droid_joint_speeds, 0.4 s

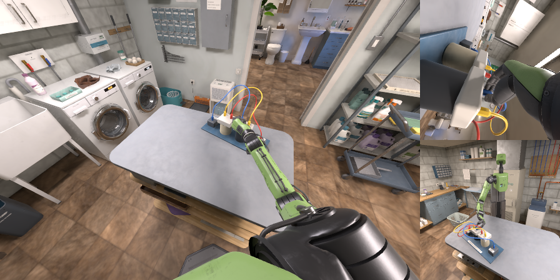R joints 12 30 81 -6 -47, 656 -430 157, 72 -68 -15, 70 69 18, 10, tips 12 33 124, 23 57 125, 10 60 125, -10 43 55. Torso joints 803. Base. Head -21 47. Camera 123 -28 678, 63 -24 -73, -36 -93 0

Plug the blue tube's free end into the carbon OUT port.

[0.00, 0.00, 0.01, -0.01, 0.00, 0.70, 0.004, -0.026, 0.000, 0.001, 0.029, 0.001, 0.000, 0.025, 0.001, 0.000, -0.003, 0.010, 0.000, 0.000, 0.000, 0.000, 0.00, 0.00]
